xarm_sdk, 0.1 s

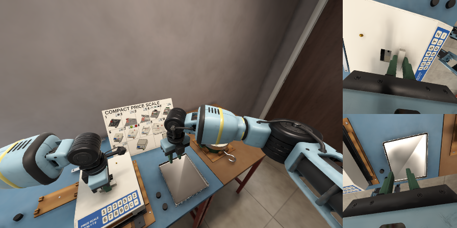R 440 -3 155, 0 0 -100, 51 -86 0, 33. L 330 254 129, -1 0 -100, -86 -51 1, 16. Base. Camera 117 3 601, 84 3 -55, 3 -100 0
right.set_servo_cartesian([440.4, -3.2, 155.5, 179.9, -0.1, 30.5])
right.set_gripper_position(257)
left.set_servo_cartesian([330.3, 253.6, 129.4, 179.5, 0.4, -59.6])
left.set_gripper_position(121)
base.move(0.0, 0.0, 0.0)

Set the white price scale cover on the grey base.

right.set_gripper_position(253)
left.set_servo_cartesian([331.9, 252.1, 125.0, 179.6, 0.4, -59.6])
left.set_gripper_position(0)
base.move(-0.1, 0.0, 0.0)
